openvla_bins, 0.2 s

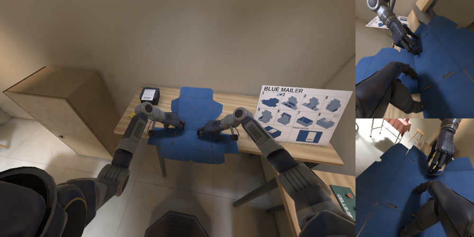R 177 111 768, -2 65 76, -97 -20 14, 96, tips 14 -11 123, 23 99 126, 6 101 124, -10 41 62, -22 40 57. L -20 56 786, 10 43 90, -99 8 7, 66, tips 15 -7 125, 24 -87 126, 7 -89 126, -10 -40 66, -22 -39 60. Base. Camera 665, 0 -66 -75

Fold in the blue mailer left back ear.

128 128 128 128 128 128 214 128 127 128 128 129 128 128 128 128 128 129 127 129 128 127 109 127 120 115 134 119 173 128 128 128 128 128 128 128 129 128 128 128 128 128 128 128 128 128 128
